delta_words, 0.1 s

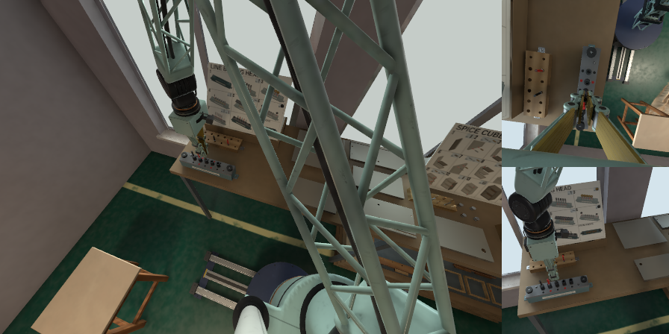R -215 640 499, 0 100 0, -32 0 -95, 6. Base. Camera 781, 0 84 55, 100 0 0

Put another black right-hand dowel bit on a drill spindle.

R left 1 down 14 close 6 B500500500
